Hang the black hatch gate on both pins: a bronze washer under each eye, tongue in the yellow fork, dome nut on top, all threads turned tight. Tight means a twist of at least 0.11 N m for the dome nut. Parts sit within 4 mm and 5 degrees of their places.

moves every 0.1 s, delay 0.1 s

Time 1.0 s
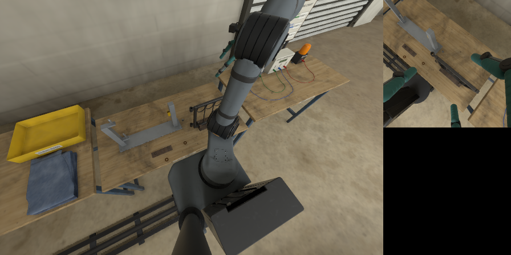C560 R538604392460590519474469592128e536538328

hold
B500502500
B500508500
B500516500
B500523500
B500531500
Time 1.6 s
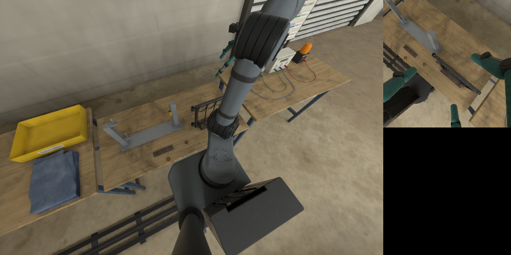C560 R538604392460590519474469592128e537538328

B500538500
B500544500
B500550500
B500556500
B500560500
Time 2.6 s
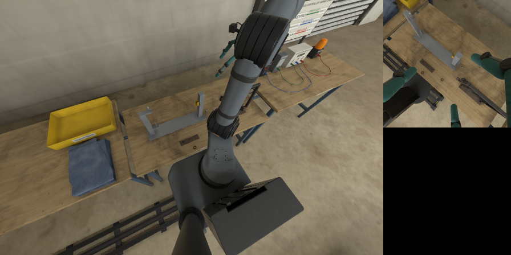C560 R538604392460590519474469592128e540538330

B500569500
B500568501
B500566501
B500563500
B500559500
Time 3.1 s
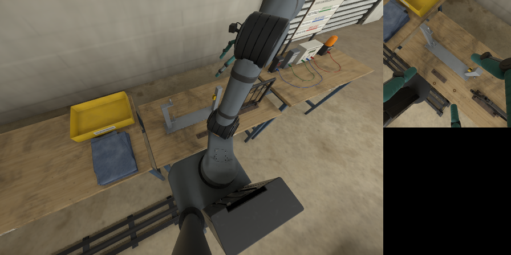C560 R538603392460590519474469592128e540538330

B500555500
B500549500
B500544500
B500537500
B500530500
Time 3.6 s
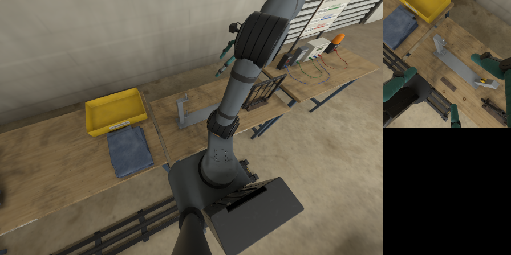C560 R539603392460590519474469592128e538538329

B500523500
B500516500
B500508500
hold
hold
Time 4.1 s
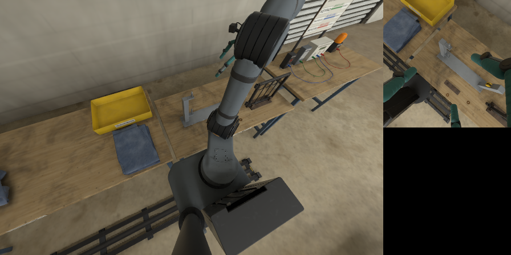C560 R539603392460590519474469592128e537538328

hold
hold
hold
hold
hold
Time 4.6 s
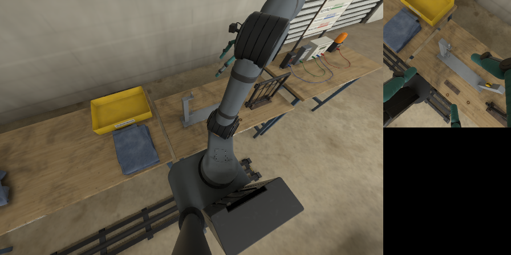C560 R538603392460590519474469592128e536538328

hold
R500503500
R500509500e500509500
R500517500e500518500
R500523500e500522500
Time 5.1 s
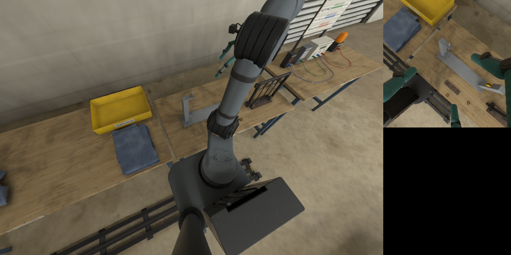C560 R538604392460590519474469592128e536538328

R500526500e499521500
R500523500e500520500
R500520500e500520500
R500516500e500520500
R500510500e501517499
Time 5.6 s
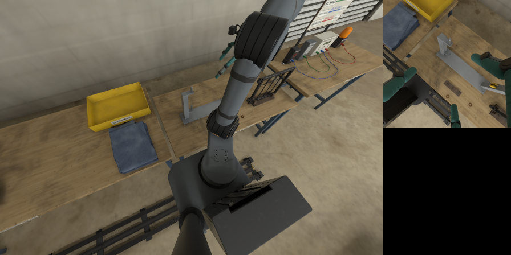C560 R538605392460590519474469592128e536537328

hold
hold
hold
hold
R500501500500500500460
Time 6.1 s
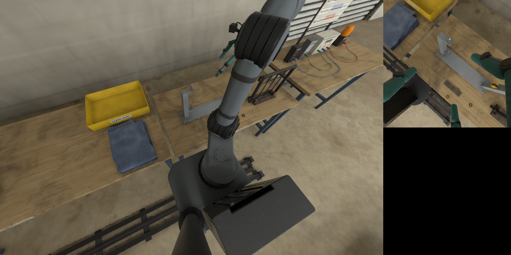C560 R538603392460590519474469592128e536538328

R504506500499503500460
R509513501498507499460
R517524502497514498460
R524534503497521497460
R530543503498527496460
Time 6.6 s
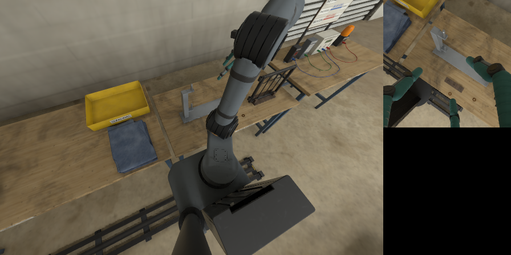C560 R544612392465591522489473596103e536538329

R534547503500532495460
R535547503502535494460
R534545504504536493463
R532542505506535495500
R531541504508535496500
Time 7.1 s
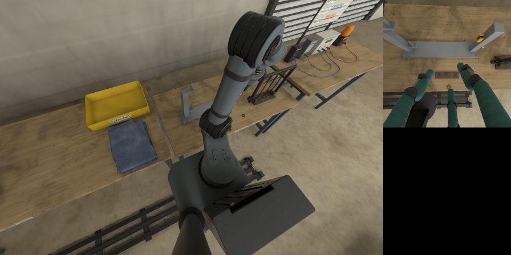C560 R561637395490592538544469584058e533539330

R530539503508533498500
R527535501508530501500e505515515
R526536501508530504500e505527515
R527540502508532507500
R529543502508532510500
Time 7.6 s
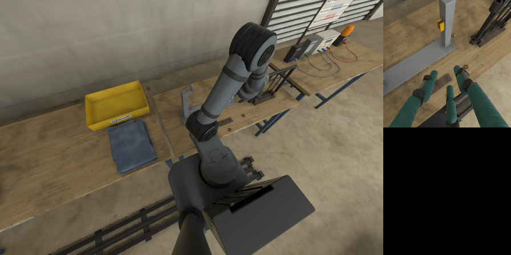C560 R576658398513585550584464540043e537547337

R531544503508532514500
R530545505507532517500
R530545506506531518500
R529547508506530519500
R530549509506530519500
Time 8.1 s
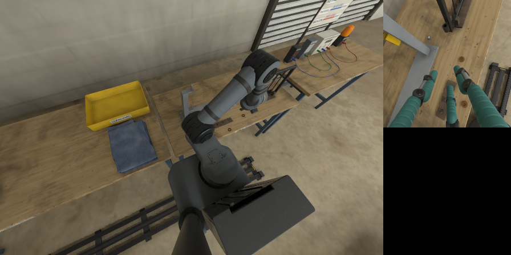C560 R592683400516585551598492481043e554567346

R530550511506529518500
R528551513506528515500
R524549515506524512500
R520545517505519508500
R516538517504513505500
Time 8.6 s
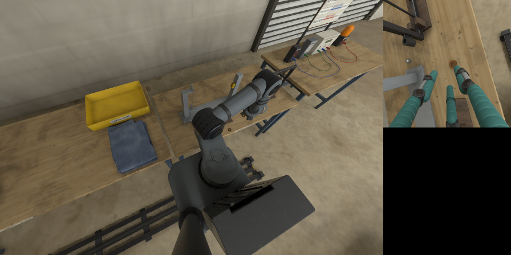C560 R606711407516585551575523438043e573591356

R510529516502507502500
R506520513501503500500
R504512509
R503506505
hold
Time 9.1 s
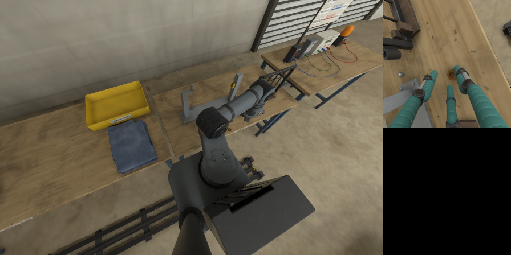C560 R610724414517584551568527432043e577607362

R500500501
hold
hold
R501501501
R501503503
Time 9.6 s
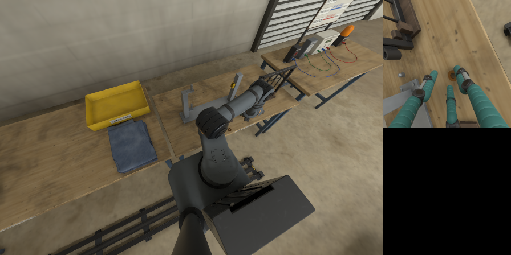C560 R610724414518584551568527432043e577608362

R501506504
R501507504
R502505503
R501503502
R500502501
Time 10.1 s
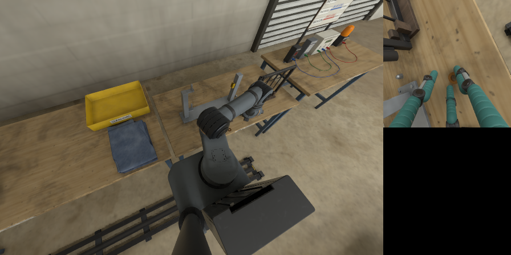C560 R611726416518584551568527432043e577611363

hold
R500502501
R500502501501500500490
R500502501501500500490
R500502501500499500490
R499502502500499500488
